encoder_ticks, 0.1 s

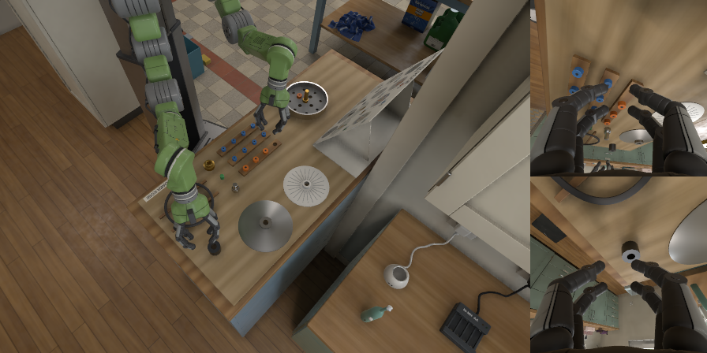R joints 49 1 59 54 146 108 55, 457 -626 980, 28 -31 -91, 74 67 0, 36, tips 18 -26 146, 18 26 147, -18 26 147, -18 -26 147. L joints -37 11 40 65 150 127 1, 470 -172 954, 3 -33 -94, 100 9 0, 29, tips 18 23 146, 18 -23 146, -18 -22 146, -18 23 147. Torso joints 753. Base. Camera 720 -825 1835, -18 46 -87, 92 40 2
2604,2063,2716,2661,3710,3273,2672,36,18,-26,146,18,26,147,-18,26,147,-18,-26,147,1630,2170,2498,2788,3754,3490,2065,29,18,23,146,18,-23,146,-18,-22,146,-18,23,147,753,0,0,2048

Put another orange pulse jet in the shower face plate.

2604,2064,2715,2661,3710,3273,2672,36,18,-27,146,18,26,147,-18,26,147,-18,-26,147,1570,2224,2434,2794,3723,3396,2390,29,18,23,146,18,-23,146,-18,-22,146,-18,22,147,753,0,0,2048
